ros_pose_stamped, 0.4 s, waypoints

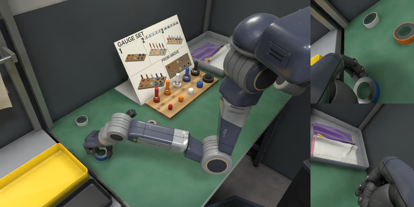R 450 -298 1092, 9 0 -100, 100 -4 9, 0, tips 21 44 80, 17 48 124, 6 43 74, -10 40 66, -22 39 60. L 316 577 857, 1 1 -100, -78 -63 -2, 45, tips 15 -15 124, 24 -75 125, 6 -75 125, -10 -40 59, -21 -40 54. Base. Camera -311 602 1602, 71 -27 -65, -36 -93 0
right_pose: {position: {x: 0.4500, y: -0.2979, z: 1.0917}, orientation: {x: 0.721, y: 0.692, z: 0.033, w: 0.031}}
right_gripper: {position: 0.0000}
right_thumb: {thumb_x: 0.0208, thumb_y: 0.0444, thumb_z: 0.0800}
right_index: {index_x: 0.0172, index_y: 0.0475, index_z: 0.1244}
right_middle: {middle_x: 0.0058, middle_y: 0.0435, middle_z: 0.0741}
right_ring: {ring_x: -0.0100, ring_y: 0.0398, ring_z: 0.0662}
right_little: {little_x: -0.0220, little_y: 0.0388, little_z: 0.0598}
left_pose: {position: {x: 0.3157, y: 0.5770, z: 0.8567}, orientation: {x: -0.903, y: 0.430, z: -0.003, w: 0.008}}
left_gripper: {position: 0.0446}
left_thumb: {thumb_x: 0.0154, thumb_y: -0.0153, thumb_z: 0.1245}
left_index: {index_x: 0.0239, index_y: -0.0745, index_z: 0.1251}
left_middle: {middle_x: 0.0062, middle_y: -0.0752, middle_z: 0.1253}
left_ring: {ring_x: -0.0096, ring_y: -0.0401, ring_z: 0.0592}
left_little: {little_x: -0.0211, little_y: -0.0395, little_z: 0.0537}
base: {forward: 0.0000, left: 0.0000, turn_left: 0.000}

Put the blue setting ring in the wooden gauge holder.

right_pose: {position: {x: 0.4499, y: -0.2978, z: 1.0918}, orientation: {x: 0.721, y: 0.692, z: 0.033, w: 0.031}}
right_thumb: {thumb_x: 0.0209, thumb_y: 0.0444, thumb_z: 0.0807}
right_index: {index_x: 0.0171, index_y: 0.0475, index_z: 0.1245}
right_middle: {middle_x: 0.0058, middle_y: 0.0435, middle_z: 0.0740}
right_ring: {ring_x: -0.0101, ring_y: 0.0400, ring_z: 0.0664}
right_little: {little_x: -0.0227, little_y: 0.0386, little_z: 0.0604}
left_pose: {position: {x: 0.3156, y: 0.5767, z: 0.8665}, orientation: {x: -0.903, y: 0.430, z: -0.003, w: 0.008}}
left_gripper: {position: 0.0296}
left_thumb: {thumb_x: 0.0172, thumb_y: -0.0419, thumb_z: 0.1183}
left_index: {index_x: 0.0225, index_y: -0.0620, index_z: 0.1223}
left_middle: {middle_x: 0.0059, middle_y: -0.0604, middle_z: 0.1213}
left_ring: {ring_x: -0.0100, ring_y: -0.0415, ring_z: 0.0565}
left_little: {little_x: -0.0212, little_y: -0.0408, little_z: 0.0518}
base: {forward: 0.0000, left: -0.0002, turn_left: 0.000}
